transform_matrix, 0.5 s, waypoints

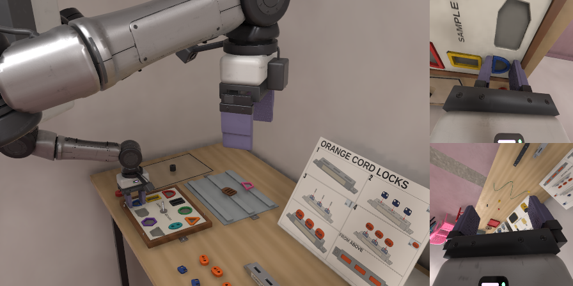R 599 -109 558, 0 0 -100, 0 100 0, 94. L 55 396 28, 0 0 -100, -63 -77 0, 34. Base. Camera 757 -636 778, -34 85 -41, 93 36 -2
right matrix: -1.000 0.000 0.000 0.599 0.000 1.000 0.000 -0.109 0.000 0.000 -1.000 0.558; gripper: 0.094
left matrix: 0.774 -0.633 -0.002 0.055 -0.633 -0.774 0.003 0.396 -0.004 -0.001 -1.000 0.028; gripper: 0.034
base: 0.000 0.000 0.000

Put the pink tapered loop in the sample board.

left matrix: 0.760 -0.650 -0.003 0.089 -0.650 -0.760 0.002 0.421 -0.004 0.000 -1.000 0.050; gripper: 0.043
